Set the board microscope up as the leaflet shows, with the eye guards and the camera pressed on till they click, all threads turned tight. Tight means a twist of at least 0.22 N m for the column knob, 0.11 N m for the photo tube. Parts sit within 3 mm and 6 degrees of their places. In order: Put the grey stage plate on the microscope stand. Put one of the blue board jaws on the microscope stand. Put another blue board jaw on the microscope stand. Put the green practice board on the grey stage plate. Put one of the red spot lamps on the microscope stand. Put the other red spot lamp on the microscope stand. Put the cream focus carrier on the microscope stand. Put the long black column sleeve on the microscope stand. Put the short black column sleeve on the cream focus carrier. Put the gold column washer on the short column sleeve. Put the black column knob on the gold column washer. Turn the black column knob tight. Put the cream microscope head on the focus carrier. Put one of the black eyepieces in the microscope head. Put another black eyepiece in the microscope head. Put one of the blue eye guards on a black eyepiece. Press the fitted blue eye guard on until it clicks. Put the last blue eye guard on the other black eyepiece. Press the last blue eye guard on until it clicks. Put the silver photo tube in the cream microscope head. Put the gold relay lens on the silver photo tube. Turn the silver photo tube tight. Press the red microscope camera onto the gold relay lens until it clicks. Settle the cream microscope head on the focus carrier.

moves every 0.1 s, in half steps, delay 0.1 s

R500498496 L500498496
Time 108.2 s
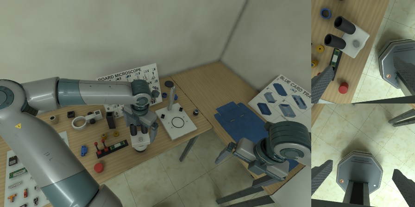C550 R583645289500600500583500444128e655592248 L492661336500600500583500444128e413580308

R500494496 L500492496
R500480496e500484502 L500480496e502480502
R500462498e500466502 L500460498e504462502
R500444498e498450500 L500442498e504446502
R502438496e498446500 L500436496e504444500
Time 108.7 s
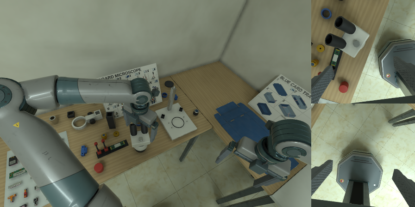C550 R583642289500600500583500444128e655589248 L492658336500600500583500444128e413578308

R502440496e498448500 L502440496e504446502
R502444496e500450502 L502446496e504448502
R500452498e500454502 L500452498e504450506
R500466498e502462504 L500464498e502458506
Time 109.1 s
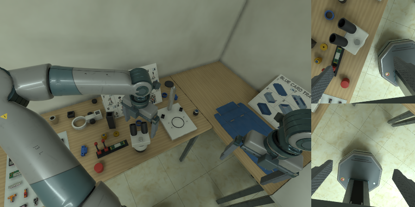C550 R583632289500600500583500444128e655580248 L492648336500600500583500444128e413569308

R500482496
hold
hold
hold
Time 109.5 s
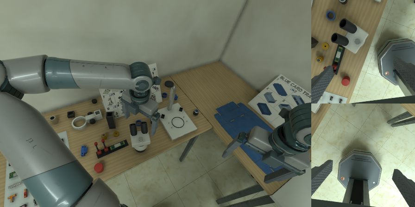C550 R583628289500600500583500444128e655575248 L492644336500600500583500444128e413564308

hold
B501499502
B505498507
B512495516
B519492526
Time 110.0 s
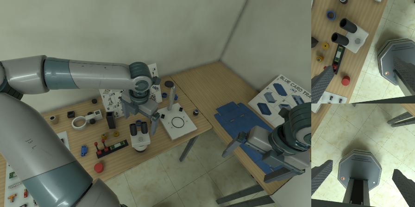C550 R582627290500600500583500444128e655575249 L492644336500600500583500445128e413564308

B525490535
B531488543
B536486551
B541484559
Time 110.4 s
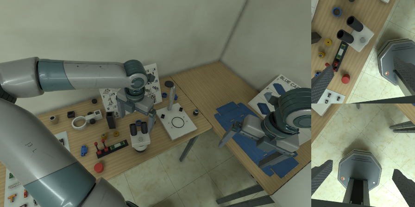C550 R582628302500600500588500453128e659575268 L487644339500600500588500453128e411563303

B546482565
B550481570
B553480575
B556480578
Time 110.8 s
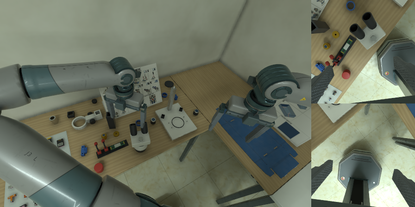C550 R577627323500600500595500470128e659575305 L477644341500600500596500471128e410564291

B558479581
B559479582
B559479583
B559479582
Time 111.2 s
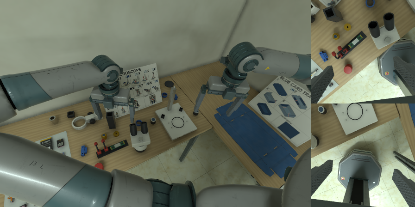C550 R566628348500600500600500494128e649575350 L464644342500600500600500494128e410564277

B557479580
B555480577
B552481574
B549482569
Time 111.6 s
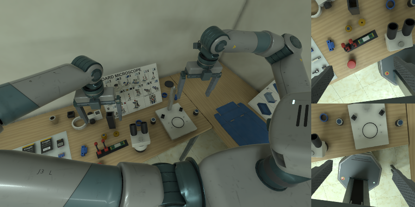C550 R549628370500600500598500518128e629575391 L452644340500600500598500518128e414564264

B544483563
B539485556
B534487548
B528489540
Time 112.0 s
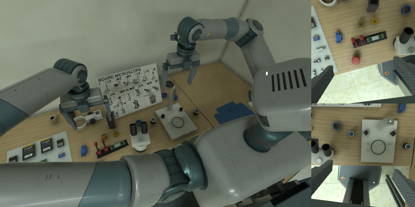C550 R531628384500600500593500536128e607575420 L442644336500600500593500537128e420564254

B522491532
B516493523
B510495513
hold
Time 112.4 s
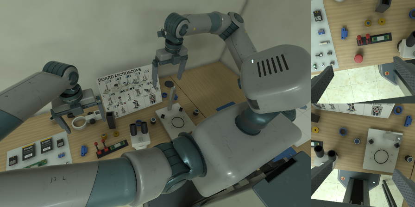C550 R521628390500600500589500545128e593575433 L437644333500600500589500546128e424564249

hold
hold
hold
hold
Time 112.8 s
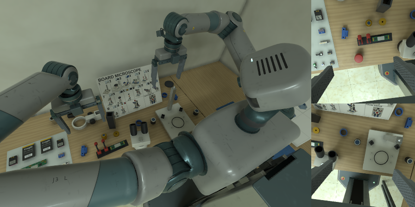C550 R521627390500600500589500546128e592575435 L437644333500600500589500546128e424564250

hold
hold
hold
hold
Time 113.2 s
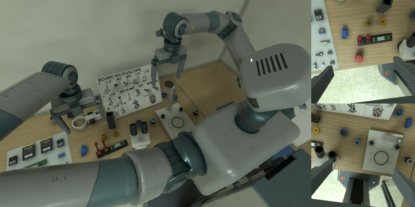C550 R521628391500600500589500546128e592575435 L437644333500600500589500546128e424563250

hold
hold
R506498514500500500466
R511502530
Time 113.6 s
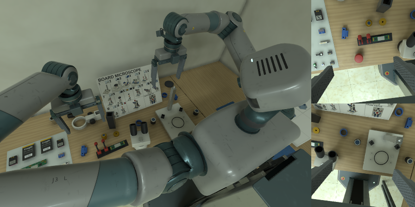C550 R521628390500600500589500546128e592575435 L437644333500600500589500546128e424564250

R518516557
R525534583
R529554609
R534566625
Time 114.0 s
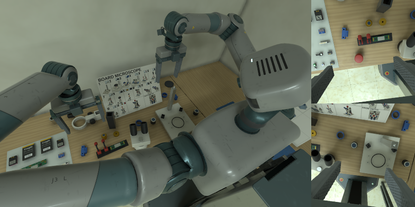C550 R523630398500600500589500546094e597578437 L437644333500600500589500546128e424563250

R536576631
R536580633502502500500e571564524
R536580633e563558518
R534580633
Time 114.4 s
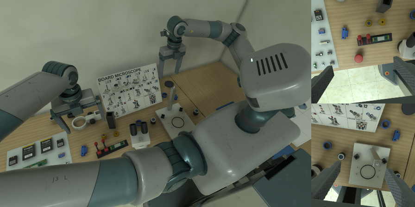C550 R528642420500600499589500546094e609590443 L437644333500600500589500546128e424564250

R534580633
R534582633
R534580633502502502500
R536580633
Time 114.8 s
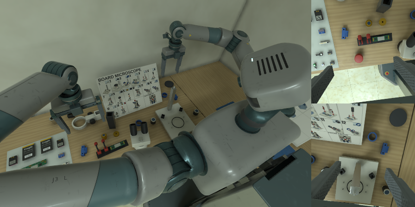C550 R533656443501600499589500545094e618600445 L437644333500600500589500546128e424564250

R534582631
R534586629
R532594625
R530602617
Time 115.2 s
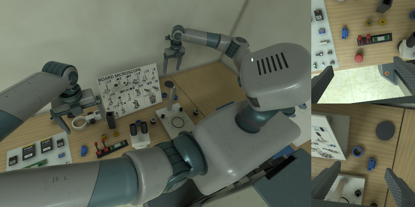C550 R540673468500600499590500545094e622610445 L437644333500600500589500546128e424564250

R525614603502502500500
R523624591
R518636573
R514640556
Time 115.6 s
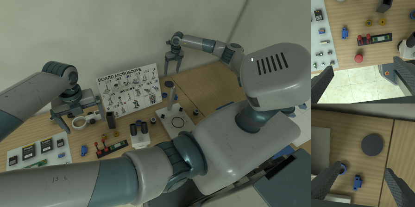C550 R544690484500600499590500544094e619618445 L437644333500600500589500546128e424564250

R507632536
R505614522
R500586510
R500560502
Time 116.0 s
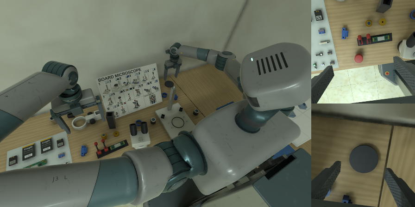C550 R546713492501600499590500544094e613630443 L437644333500600500589500546128e424564250

R498532498
R500514498
hold
hold
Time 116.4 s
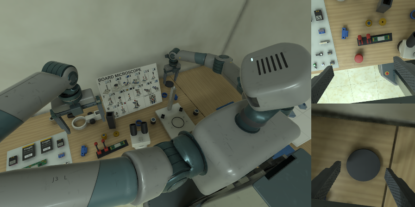C550 R545721493500600500590500544094e611634442 L437644333500600500589500546128e424564250

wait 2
R504498498
R504496498
R506496498
R504496498
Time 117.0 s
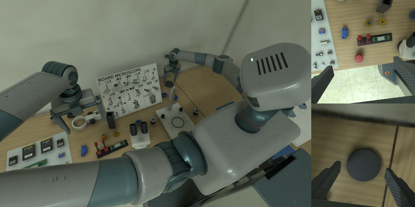C550 R545721493500600500590500544094e612634442 L437644333500600500589500546128e424564250

hold
hold
R500514500
R500528500
R500538500
